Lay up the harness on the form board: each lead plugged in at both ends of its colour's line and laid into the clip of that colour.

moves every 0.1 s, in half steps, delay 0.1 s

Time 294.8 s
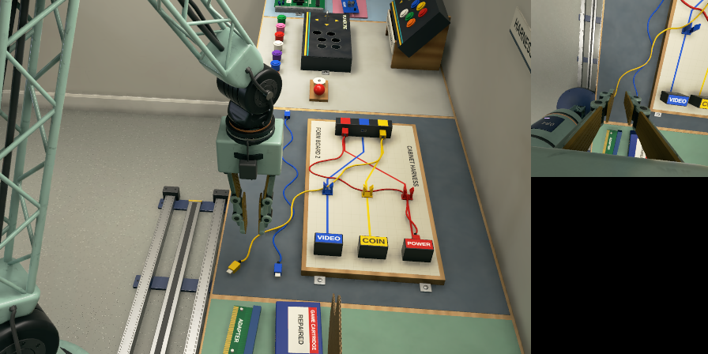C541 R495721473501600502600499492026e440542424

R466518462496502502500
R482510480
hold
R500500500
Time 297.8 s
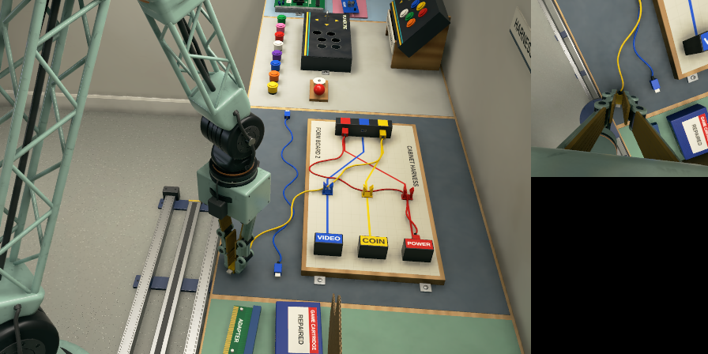C541 R488738464500600500582500442014e450547431

R504440512
R512422525500492500500
R525424544500486500500
R540438562499482502500
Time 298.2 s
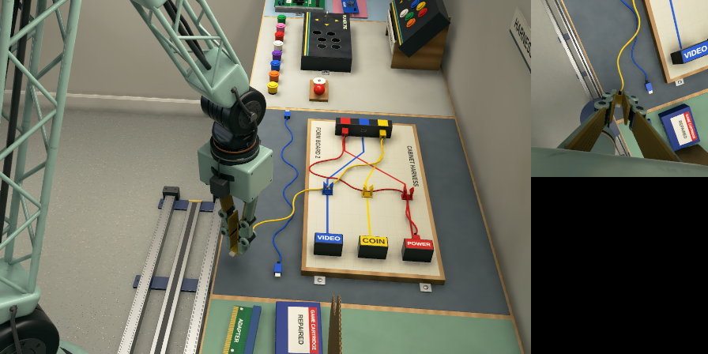C541 R490725469501600500584500446014e441543425

R554462574499480502500
R562484582502480501500
R564494583503480499500
R566498584504480498500
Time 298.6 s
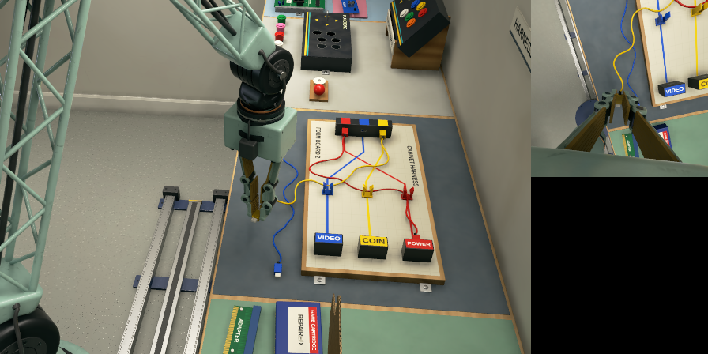C541 R502717485499600499591500458014e444545429

R566498584504480498500
R564496583502480497500
R564496583502482497500
R565498582504482498500
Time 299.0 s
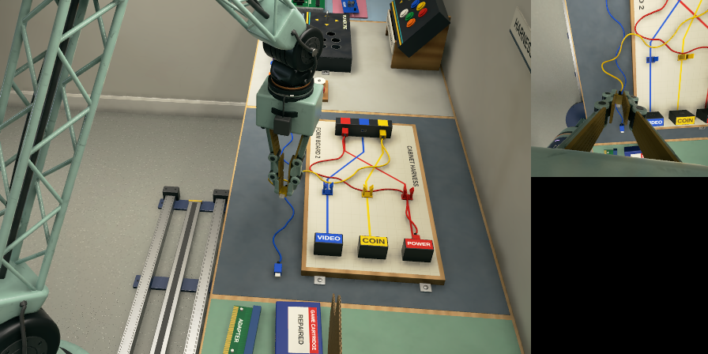C541 R516716503499600498596501473014e453552441

R568498578504480498500
R577502568504480498500
R586506552504482498500
R596514520504488498500
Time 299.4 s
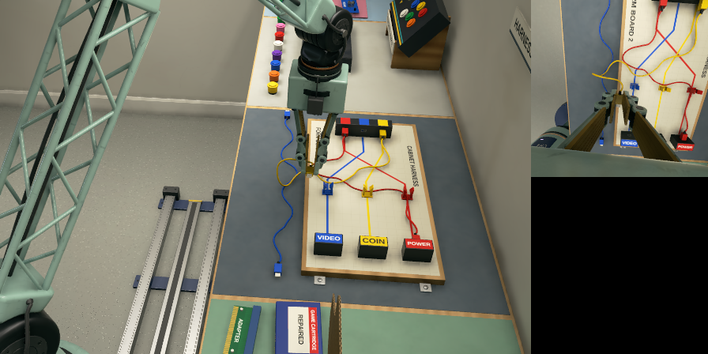C541 R532715519499600498599501487014e464560452

R596518491503494495500
R585522471503496495500
R568524465
R553524466
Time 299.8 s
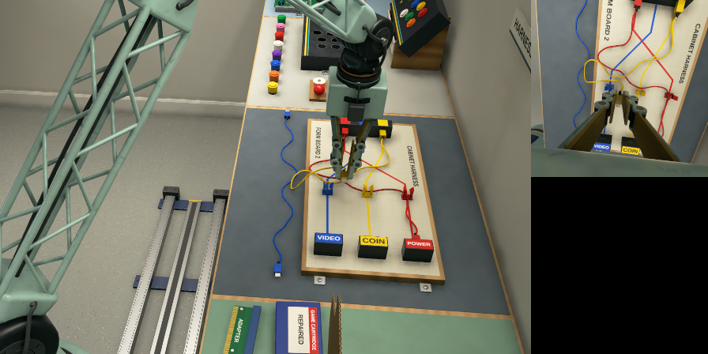C541 R549719518498600499600502492014e476568454

R537518472
R519512484
hold
R500500500
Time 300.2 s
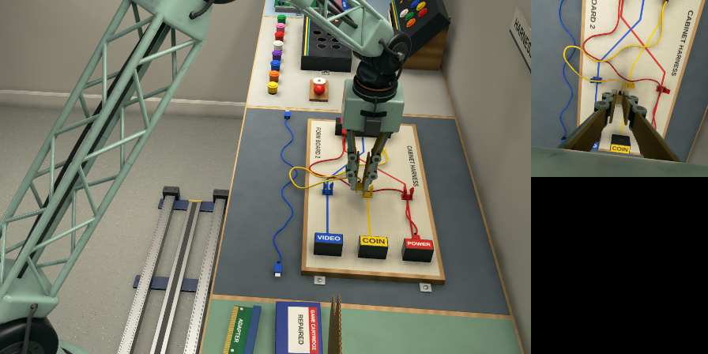C541 R558723512500600500600500492014e482571452

hold
R503502499
R518510498
R534520497
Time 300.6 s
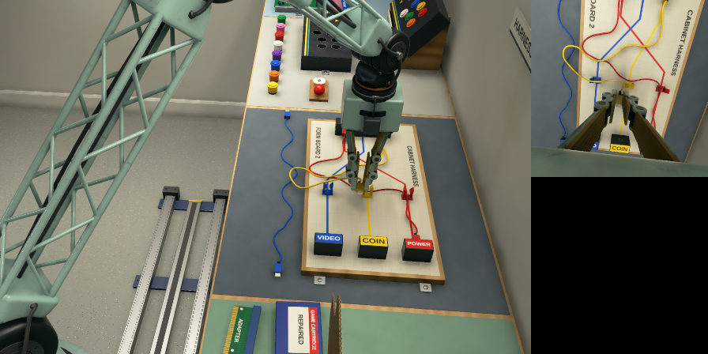C541 R558723512500600500600500492014e482571452

R530532499
R514538500
R505536503
R500530500
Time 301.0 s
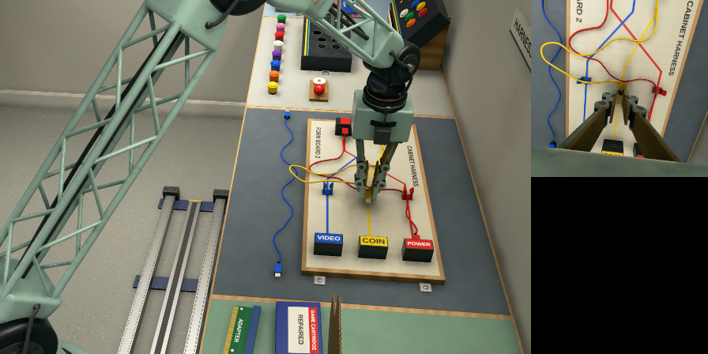C541 R564730512499600499600501492014e488576454

R495518487
R489504466
R488496448
R487498438
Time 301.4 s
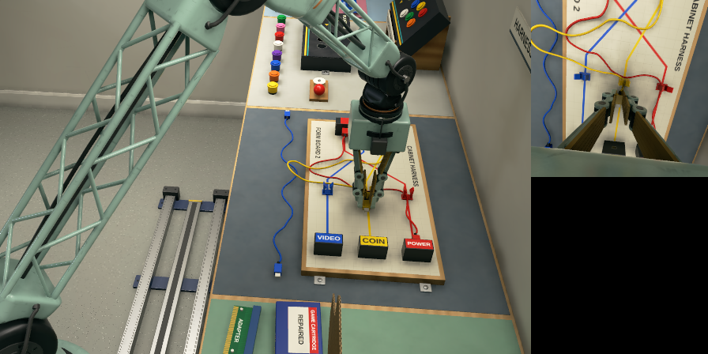C541 R563733509501600500600499492014e488576454

R492496434
R498492433
R501490435
R503488439
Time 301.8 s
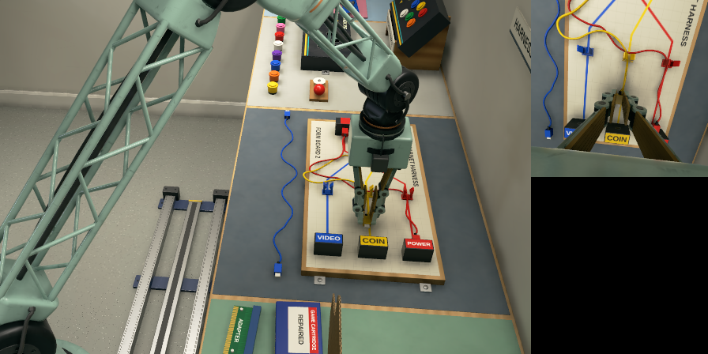C541 R561732493501600501600499492014e486570445

R506488453
R505488465
R503494482
hold
